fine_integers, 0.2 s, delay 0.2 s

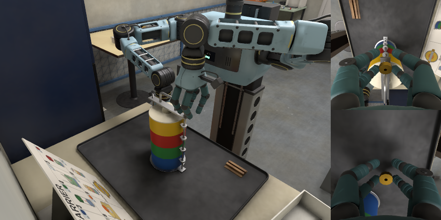R 363 -62 44, 0 0 -100, -100 8 0, 20, tips 18 -18 131, 19 17 131, -19 20 132, -19 -20 132. L 460 154 269, 0 -1 -100, 100 0 0, 20, tips 18 18 131, 19 -18 131, -19 -20 131, -19 18 131. Base. Camera 891 512 629, -57 -61 -55, -73 69 0
36279,-6232,4426,-21260,23113,-12,1965,1838,-1837,13087,1857,1748,13055,-1857,1996,13171,-1857,-1975,13155,46044,15384,26895,22137,22176,-73,2002,1843,1809,13130,1857,-1813,13112,-1857,-1950,13134,-1857,1840,13119,0,0,0

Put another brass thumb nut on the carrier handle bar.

37044,-6041,15817,-21617,22757,61,2013,1838,-1847,13083,1857,1869,13082,-1857,1471,12962,-1857,-1580,13057,46019,15458,26743,22124,22174,-69,2001,1844,1834,13154,1857,-1844,13121,-1857,-767,12841,-1857,740,12820,-5,-7,0
